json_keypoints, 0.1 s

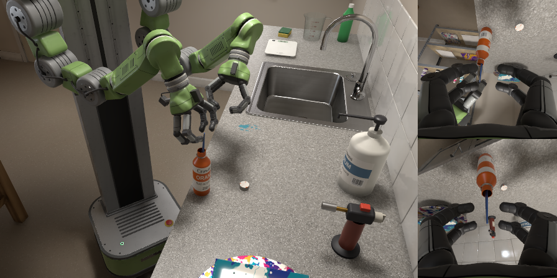R 574 93 212, 39 23 -89, -48 88 2, 39, tips 19 -28 131, 18 27 130, -18 27 131, -18 -27 130. L 517 194 231, 40 -54 -74, 71 70 -12, 30, tips 18 23 130, 18 -23 131, -18 -23 130, -18 23 131. Camera 1195 -250 754, -68 40 -61, 50 87 1
{"right": {"points": [526.7, 64.5, 318.5, 588.2, 66.4, 211.3, 559.9, 118.6, 212.5], "thumb": [18.5, -28.0, 130.9], "index": [18.4, 27.4, 130.5], "middle": [-18.4, 27.2, 130.5], "ring": [-18.4, -27.2, 130.3]}, "left": {"points": [468.5, 258.5, 319.3, 534.4, 211.1, 227.5, 499.0, 176.2, 233.6], "thumb": [18.3, 23.1, 130.5], "index": [18.4, -23.0, 130.5], "middle": [-18.4, -22.8, 130.5], "ring": [-18.4, 23.1, 130.6]}}

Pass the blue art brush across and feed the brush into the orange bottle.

{"right": {"points": [515.0, 57.9, 351.0, 577.8, 56.8, 243.5, 546.3, 114.8, 244.8], "thumb": [18.5, -31.2, 131.2], "index": [18.4, 30.9, 130.3], "middle": [-18.4, 30.9, 130.4], "ring": [-18.4, -31.1, 130.2]}, "left": {"points": [468.5, 258.4, 319.9, 534.4, 211.0, 228.1, 499.0, 176.3, 234.2], "index": [18.4, -23.1, 130.4], "middle": [-18.4, -22.4, 130.4], "ring": [-18.4, 23.3, 130.5]}}
